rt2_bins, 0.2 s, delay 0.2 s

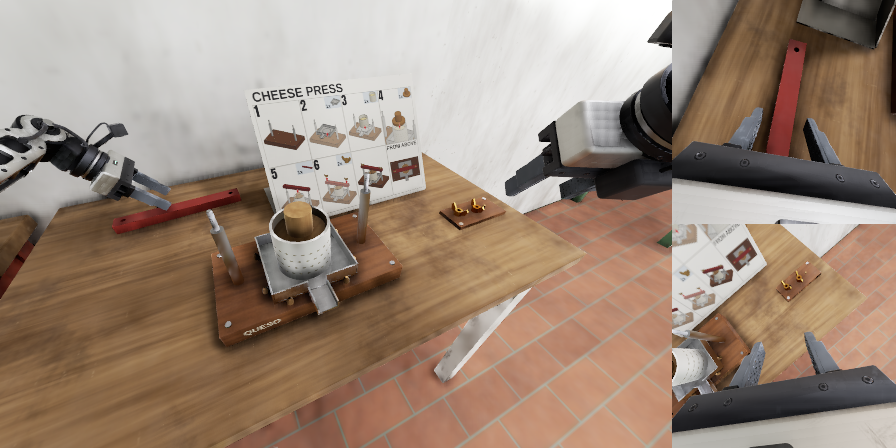R 410 -220 225, 57 1 -82, 1 -100 0, 56. L 565 463 56, 35 -51 -79, -83 -56 0, 58. Base. Head 6 41. Camera 124 8 392, 75 8 -66, 10 -99 0

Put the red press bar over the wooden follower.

0 128 128 128 128 128 128 125 129 126 123 128 130 126 121 128 128 128 128 128
